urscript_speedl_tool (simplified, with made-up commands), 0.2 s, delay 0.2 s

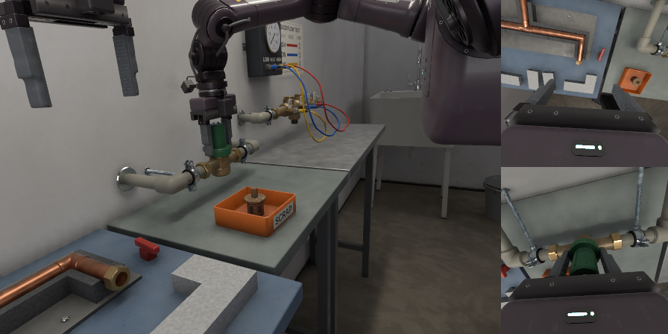R -88 167 740, 0 100 0, 58 0 82, 57. L -186 8 380, 0 100 0, 43 0 90, 110. Base. Camera 278, -2 28 96, 100 7 0

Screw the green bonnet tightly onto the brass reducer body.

right: speedl(in_tool([0.000, 0.000, 0.000, 0.00, -0.01, 0.02]), a=5)
right: rq_move(93)
left: speedl(in_tool([0.000, -0.002, 0.000, 0.00, 0.00, 0.00]), a=5)
left: rq_move(0)
set_base([0.000, 0.000, 0.00])
